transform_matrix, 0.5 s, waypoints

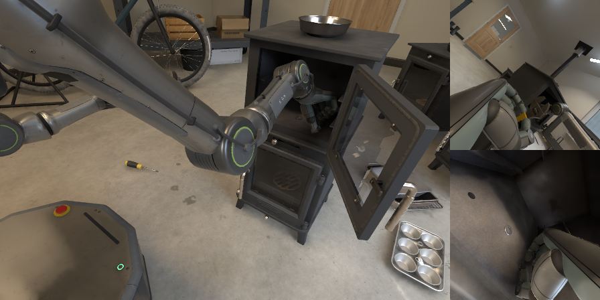R 811 -440 510, 8 -49 -87, 100 3 8, 10, tips 20 36 128, 21 76 130, 8 52 88, -11 48 79, -25 46 71. L 581 -13 598, 0 -100 0, -98 0 -18, 4, tips 21 -39 129, 22 -68 130, 8 -53 74, -12 -52 66, -26 -50 60. Camera 55 -580 921, 66 46 -59, 59 -81 3
right matrix: 0.012 0.997 0.081 0.811 0.871 0.030 -0.490 -0.440 -0.491 0.076 -0.868 0.510; gripper: 0.010; thumb: 0.020 0.036 0.128; index: 0.021 0.076 0.130; middle: 0.008 0.052 0.088; ring: -0.011 0.048 0.079; little: -0.025 0.046 0.071
left matrix: -0.177 -0.984 0.001 0.581 -0.002 0.000 -1.000 -0.013 0.984 -0.177 -0.002 0.598; gripper: 0.004; thumb: 0.021 -0.039 0.129; index: 0.022 -0.068 0.130; middle: 0.008 -0.053 0.074; ring: -0.012 -0.052 0.066; little: -0.026 -0.050 0.060

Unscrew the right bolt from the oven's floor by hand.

right matrix: -0.207 0.961 0.183 0.813 0.858 0.268 -0.439 -0.441 -0.470 0.066 -0.880 0.508; gripper: 0.011; thumb: 0.021 0.036 0.128; index: 0.021 0.076 0.129; ring: -0.012 0.048 0.079; little: -0.026 0.047 0.070
left matrix: -0.177 -0.984 0.001 0.581 -0.002 -0.001 -1.000 -0.013 0.984 -0.177 -0.002 0.599; gripper: 0.000; thumb: 0.024 -0.062 0.116; index: 0.028 -0.044 0.112; middle: 0.008 -0.053 0.075; little: -0.025 -0.049 0.061
